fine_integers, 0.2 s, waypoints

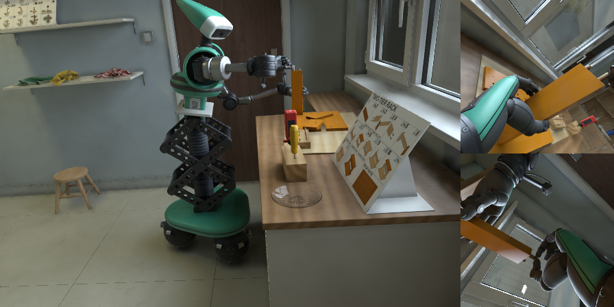R 539 59 1038, 98 -17 -4, 17 98 5, 0, tips 17 36 106, 19 55 108, 7 44 68, -10 42 60, -21 40 54. L 551 58 892, -23 -97 -1, -97 23 0, 54, tips 15 -11 124, 23 -80 125, 6 -80 126, -10 -43 56, -22 -42 51. Base. Camera 184 -1836 1291, -2 93 -36, 100 -1 -9
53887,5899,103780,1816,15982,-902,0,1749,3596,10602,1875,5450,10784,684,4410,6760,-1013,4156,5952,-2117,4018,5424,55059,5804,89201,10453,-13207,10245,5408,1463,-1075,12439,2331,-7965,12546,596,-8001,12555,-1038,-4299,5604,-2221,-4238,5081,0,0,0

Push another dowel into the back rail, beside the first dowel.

53851,5824,103501,1813,15984,-903,0,1760,3801,10495,1875,5255,10680,682,4420,6732,-1004,4190,5899,-2114,4030,5385,55059,5791,89214,10446,-13216,10256,3903,1611,-4168,11842,2200,-6373,12359,527,-6580,12234,-1072,-4247,5587,-2169,-4195,5111,8,-2,4
